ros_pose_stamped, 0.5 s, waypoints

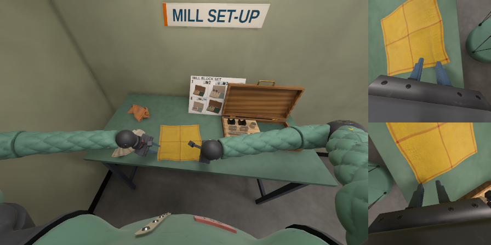R 497 -79 942, 42 8 -90, 90 -14 41, 31. L 513 193 935, 26 -51 -82, -84 31 -45, 31. Base. Head 3 47. Camera 140 7 1586, 68 4 -74, 5 -100 0
right_pose: {position: {x: 0.4966, y: -0.0789, z: 0.9417}, orientation: {x: 0.732, y: 0.645, z: 0.188, w: 0.112}}
right_gripper: {position: 0.0310}
left_pose: {position: {x: 0.5131, y: 0.1925, z: 0.9351}, orientation: {x: 0.506, y: -0.809, z: 0.298, w: 0.028}}
left_gripper: {position: 0.0310}
base: {forward: 0.0000, left: 0.0000, turn_left: 0.000}
head: {pan: 0.054, tilt: 0.821}

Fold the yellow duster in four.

right_pose: {position: {x: 0.4950, y: -0.0676, z: 0.9740}, orientation: {x: 0.850, y: 0.518, z: 0.062, w: 0.078}}
right_gripper: {position: 0.0380}
left_pose: {position: {x: 0.5311, y: 0.1909, z: 0.9719}, orientation: {x: 0.404, y: -0.898, z: 0.174, w: 0.018}}
left_gripper: {position: 0.0350}
base: {forward: 0.0000, left: 0.0002, turn_left: 0.000}
head: {pan: 0.057, tilt: 0.818}
